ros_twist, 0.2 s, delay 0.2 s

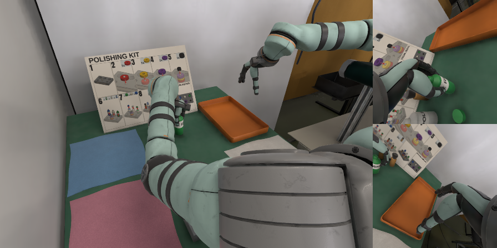R 577 -62 210, 0 0 -100, 100 0 0, 81, tips 13 -10 103, 18 89 104, 3 90 105. L 644 171 69, 0 0 -100, -82 57 0, 28, tips 13 -19 104, 18 -59 105, 3 -60 105. Base. Camera -11 349 532, 78 -25 -58, -30 -95 0

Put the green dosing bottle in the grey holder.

right_twist: {linear: {x: 0.000, y: 0.000, z: 0.000}, angular: {x: 0.00, y: 0.00, z: 0.00}}
right_gripper: {position: 0.081}
right_thumb: {thumb_x: 0.000, thumb_y: 0.000, thumb_z: 0.000}
right_index: {index_x: 0.000, index_y: 0.000, index_z: 0.000}
right_middle: {middle_x: 0.000, middle_y: 0.000, middle_z: 0.000}
left_twist: {linear: {x: -0.104, y: -0.027, z: 0.106}, angular: {x: 0.00, y: -0.01, z: -0.09}}
left_gripper: {position: 0.013}
left_thumb: {thumb_x: 0.000, thumb_y: -0.023, thumb_z: -0.010}
left_index: {index_x: -0.002, index_y: 0.015, index_z: -0.005}
left_middle: {middle_x: 0.004, middle_y: 0.007, middle_z: -0.002}
cmd_vel: {linear: {x: 0.000, y: 0.000}, angular: {z: 0.00}}
